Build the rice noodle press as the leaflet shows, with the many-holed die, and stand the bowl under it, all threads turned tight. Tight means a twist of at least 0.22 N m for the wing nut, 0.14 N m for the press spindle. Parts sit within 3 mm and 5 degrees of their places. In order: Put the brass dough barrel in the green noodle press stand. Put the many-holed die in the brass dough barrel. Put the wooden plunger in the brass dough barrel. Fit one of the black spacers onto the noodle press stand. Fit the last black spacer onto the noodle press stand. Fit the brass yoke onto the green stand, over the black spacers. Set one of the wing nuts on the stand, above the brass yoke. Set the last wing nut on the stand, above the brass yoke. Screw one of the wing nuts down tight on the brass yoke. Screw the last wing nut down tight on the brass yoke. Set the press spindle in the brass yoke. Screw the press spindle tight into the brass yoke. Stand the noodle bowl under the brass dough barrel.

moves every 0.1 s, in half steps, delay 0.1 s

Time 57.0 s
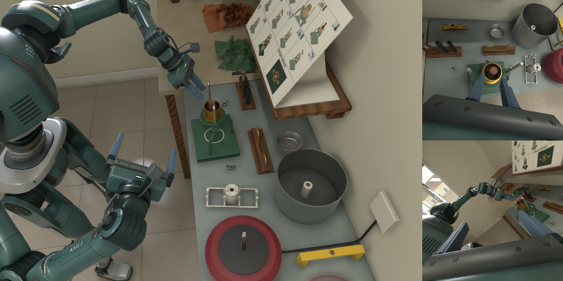C551 R460640361504517599590542489110e395671299 L484682445553583486482496402034e420635522

L489552583499490498500
L515552589502490496500
L538548587503490493500
L554546582504488491500
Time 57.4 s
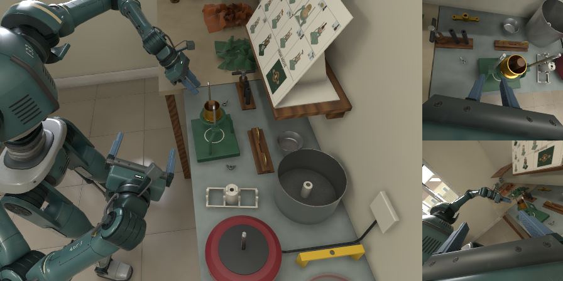C551 R460640361504517599590542489110e395671299 L483693463555583490488495401034e409636530

L567544574506488490500e502504499
L576542564506488490500
L583540553504486488500
L585542545503486486500
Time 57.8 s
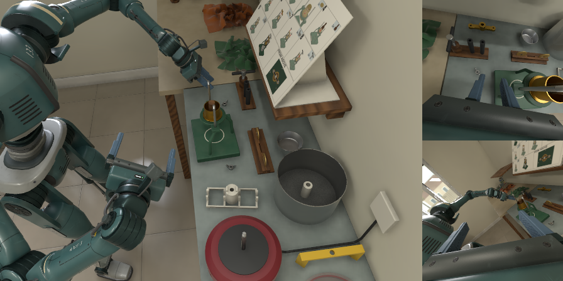C551 R460640361504517599590542489110e395671299 L498702477562579497497499400034e411639528

L589542533502486485500
L587542525502484485500
L572538515502486487500
L553528508498488489500
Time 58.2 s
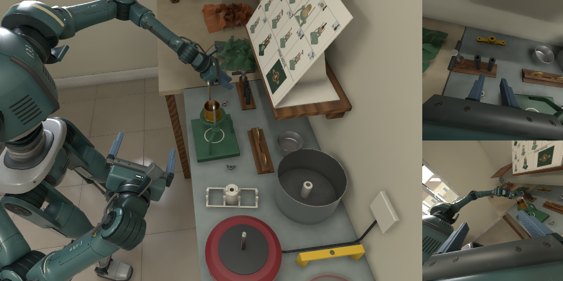C551 R460640361504517599590542489110e395671299 L516711484569572506507501400034e420646520

L530516503
hold
L502500499502500499500
hold
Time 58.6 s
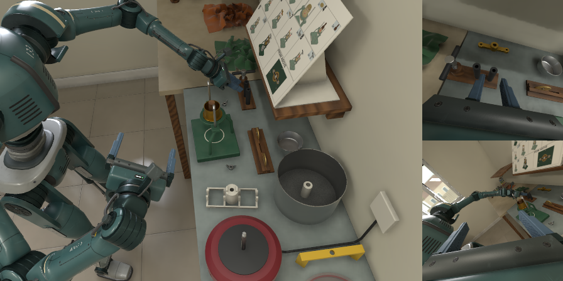C551 R460640361504517599590542489110e395671299 L521714485571570508511499401034e422648517

L499500498
L502502499
L514514501
L526528501
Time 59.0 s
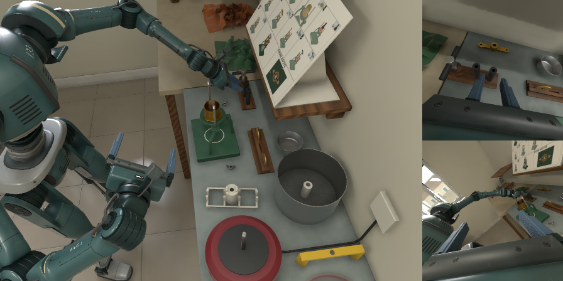C551 R460640361504517599590542489110e395671299 L522714485572569508511500401034e423648516

L531532500
L529528501
L525522504
L521520504
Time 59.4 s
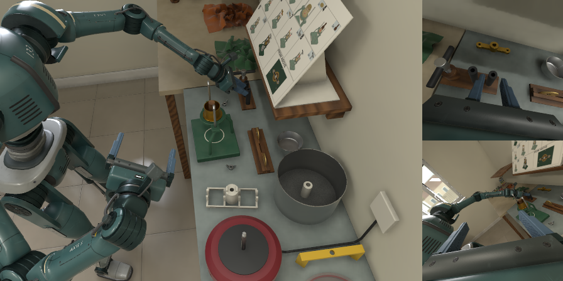C551 R460640361504517599590542489110e395671299 L528720485571570508511500401034e427652510

L520518502
L517516501
L510510501
hold
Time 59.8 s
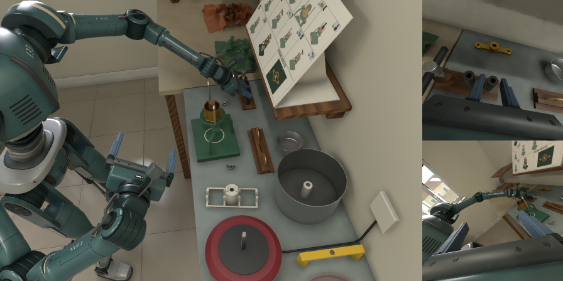C551 R460640361504517599590542489110e395671299 L532724485571570508511500401034e429653506

hold
hold
L501500502500498500466
hold
hold
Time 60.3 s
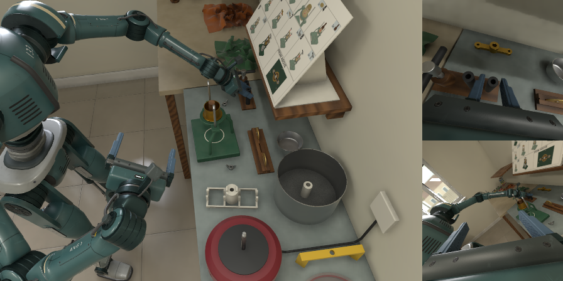C551 R460640361504517599590542489110e395671299 L532724485571569509512500401027e429654506

L498500501
hold
hold
hold
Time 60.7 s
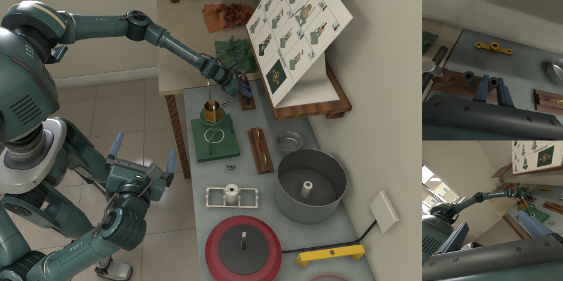C551 R460640361504517599590542489110e395671299 L532724486571569509512500401019e429654506

hold
L500478500
L498454501
L490438499501502502500
L476438498500504504500
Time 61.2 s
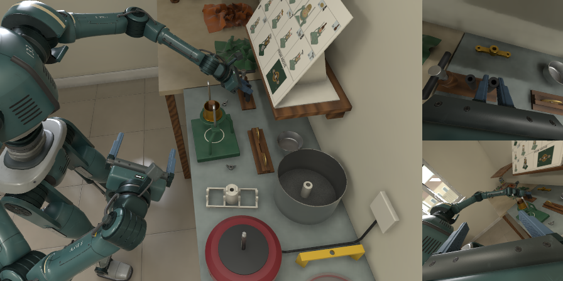C551 R460640361504517599590542489110e395671299 L531717486571570509512500401019e428650510

L454434493500504504500
L432432487501504506500
L423430481502506508500
L421432477501508509500
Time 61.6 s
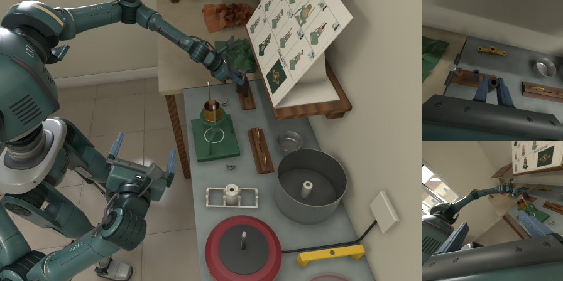C551 R460640361504517599590542489110e395671299 L518702483569572507508502400019e420642520

L422432470500510507500
L423432464500512507500
L426434458500514507500
L429434451498514508500
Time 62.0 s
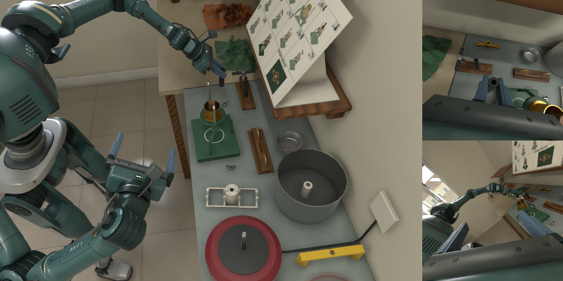C551 R460640361504517599590542490110e395671299 L502688477565576502500502400019e412635528

L433436442497516507500e483470515
L440438434496518505500
L446442425496520505500
L454444415495522503500
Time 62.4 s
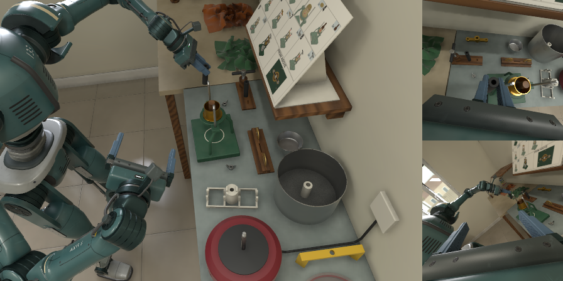C551 R460640361504517599590542489110e395672299 L489675464562578492488500401019e410630529

L464450408495524499500
L474454401495524496500
L484460398498522492500
L497464402497520488500
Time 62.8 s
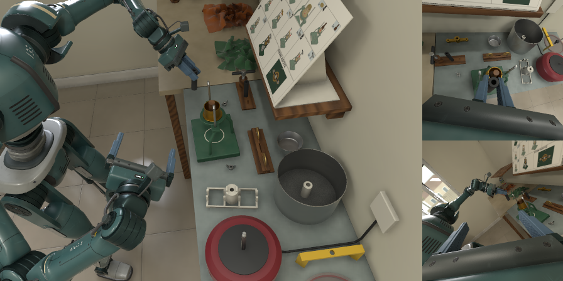C551 R460640361504517599590542489110e395672299 L483665444562576480471498404019e418629524

L507474419498514485500
L516484441498510485500
L515492470
L507498491
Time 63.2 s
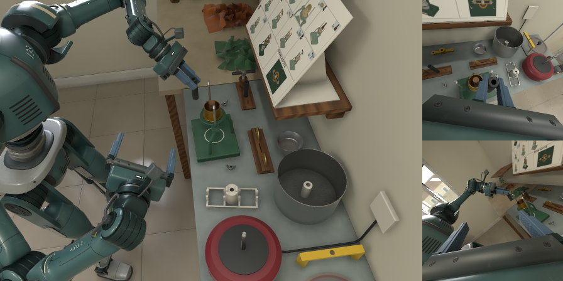C551 R460640361504517599590542489110e395672299 L485661431567570474464500407019e426629517

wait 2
L500500500
L502500499
L513502495
L527502491
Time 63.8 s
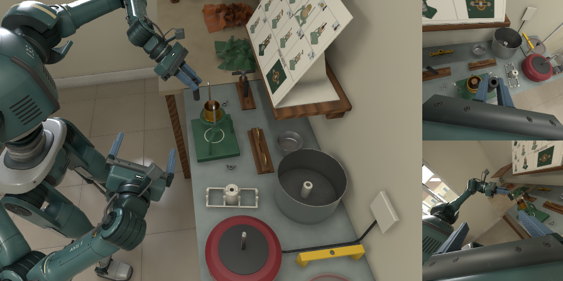C551 R460640361504517599590542489110e395672299 L485661431567570474464499407019e426629517

L540504485501502497500
L546504484
L543504486
L535502488
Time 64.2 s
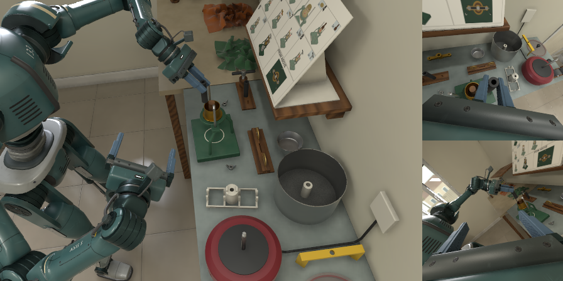C551 R460640361504517599590542489110e395672299 L494662428567569473463500407019e430630512

L523502491
L513502495
L503508498
L500514500
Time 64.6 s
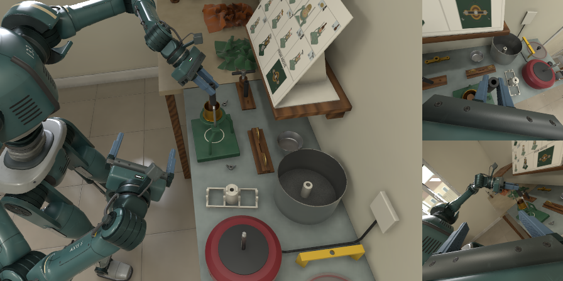C551 R460640361504517599590542489110e395672299 L498662426567569473463500407019e432631510

L500518500
L500518500
L500512500
hold
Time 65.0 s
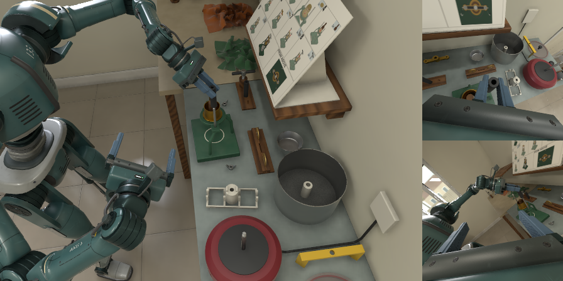C551 R460640361504517599590542489110e395672299 L498666426567569473463500407019e431632510

hold
L500518500e500498500
L500540500e498510501
L501554502
